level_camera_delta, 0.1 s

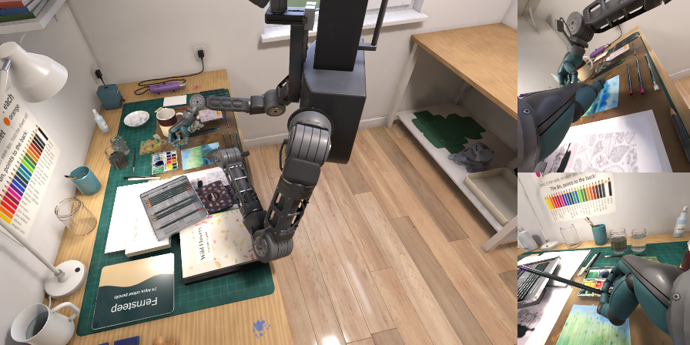R -398 870 940, 8 73 -68, -99 0 -12, 0, tips 17 36 106, 19 52 107, 6 45 63, -10 43 56. L -215 910 855, -11 98 15, 60 19 -78, 18, tips 55 -104 75, 24 -130 110, 4 -144 111, -15 -132 110. Base. Camera 1678, -3 75 67, 100 5 0

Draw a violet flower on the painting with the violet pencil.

R483501474497500499500t503516491i503486489m500500500r500500500 L501512513501505501499t500500500i499500500r500500500
